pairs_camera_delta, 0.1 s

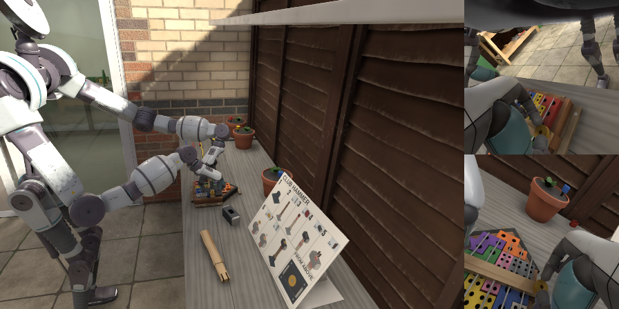R -96 191 1346, -1 90 43, 100 0 2, 7, tips 24 38 133, 26 76 135, 8 56 79. L -125 119 1505, -1 90 43, 46 -38 81, 8, tips 24 -38 133, 27 -77 135, 9 -56 80. Base. Camera 1571, 2 -91 -42

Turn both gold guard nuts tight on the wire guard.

R: position x=+0 y=+0 z=+0 rotation rx=-0.1 ry=+0.0 rz=+0.0 grip=-7 thumb thumb_x=+1 thumb_y=+6 thumb_z=-3 index index_x=+1 index_y=-6 index_z=-3 middle middle_x=+0 middle_y=+0 middle_z=+0 | L: position x=+1 y=+0 z=+1 rotation rx=+0.0 ry=+0.0 rz=+0.0 grip=-8 thumb thumb_x=+0 thumb_y=-6 thumb_z=-3 index index_x=+1 index_y=+7 index_z=-3 middle middle_x=+0 middle_y=+0 middle_z=-1 | base forward=+0 left=+0 turn_left=+0.0
